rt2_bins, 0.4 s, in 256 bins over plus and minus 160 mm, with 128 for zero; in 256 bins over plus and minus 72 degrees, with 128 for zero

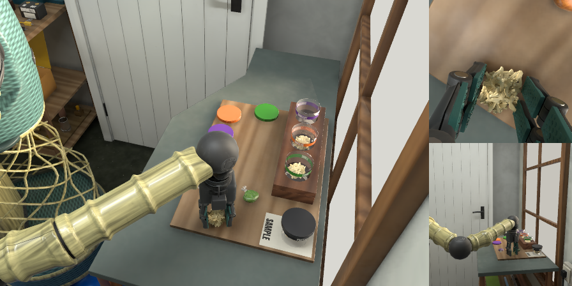R 524 -703 843, 1 1 -100, 95 -33 0, 44. Camera 301 -1176 1631, 29 64 -71, 91 -41 1

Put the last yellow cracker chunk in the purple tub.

0 171 150 170 128 128 123 167
